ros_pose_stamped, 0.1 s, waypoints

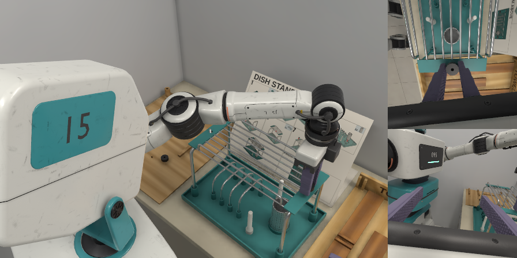R 340 -246 326, -34 94 -7, 94 34 -2, 128. L 551 -40 257, 0 0 -100, 96 29 0, 27. Base. Camera 29 -368 990, 39 62 -68, 81 -58 -7
right_pose: {position: {x: 0.3400, y: -0.2457, z: 0.3259}, orientation: {x: -0.426, y: -0.594, z: -0.385, w: 0.563}}
right_gripper: {position: 0.1280}
left_pose: {position: {x: 0.5509, y: -0.0399, z: 0.2574}, orientation: {x: -0.598, y: -0.802, z: -0.001, w: 0.000}}
left_gripper: {position: 0.0267}
base: {forward: 0.0000, left: 0.0000, turn_left: 0.000}

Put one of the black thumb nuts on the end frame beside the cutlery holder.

right_pose: {position: {x: 0.3404, y: -0.2459, z: 0.3259}, orientation: {x: -0.426, y: -0.594, z: -0.385, w: 0.563}}
left_pose: {position: {x: 0.5510, y: -0.0400, z: 0.2537}, orientation: {x: -0.603, y: -0.798, z: -0.001, w: 0.000}}
left_gripper: {position: 0.0000}
base: {forward: -0.0004, left: 0.0000, turn_left: 0.000}
